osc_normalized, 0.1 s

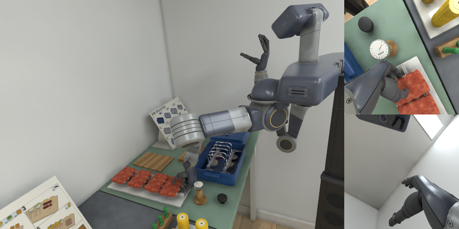R 335 -154 630, 66 14 74, -69 -27 67, 96, tips 15 -12 123, 21 106 124, 4 106 125, -13 107 122, -28 104 102. L 429 377 50, 67 44 -60, 54 27 80, 19, tips 15 -24 124, 15 -73 126, 7 -43 74, -10 -40 66, -22 -39 60. Base. Camera -214 872 694, 73 -60 -33, -66 -74 -13

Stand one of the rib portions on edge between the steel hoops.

[0.000, 0.000, 0.000, 0.000, 0.000, 0.000, -1.00, 0.000, 0.000, 0.000, 0.000, 0.000, 0.000, 0.000, 0.000, 0.000, 0.000, 0.000, 0.000, 0.000, 0.000, 0.000, 0.001, 0.001, 0.016, 0.004, -0.004, 0.000, 0.67, 0.000, -0.011, 0.000, 0.000, 0.000, 0.000, 0.000, 0.000, 0.000, 0.000, 0.000, 0.000, 0.000, 0.000, 0.000, 0.000, 0.000, 0.000]
